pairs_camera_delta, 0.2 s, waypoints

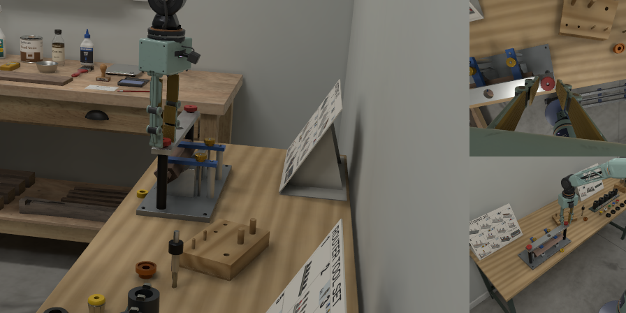R -178 -54 1765, -6 95 30, -45 24 -86, 49. Camera 1558, 6 -95 -30

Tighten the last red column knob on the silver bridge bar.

position x=+1 y=+0 z=-1 rotation rx=+1.2 ry=-18.4 rz=-5.9
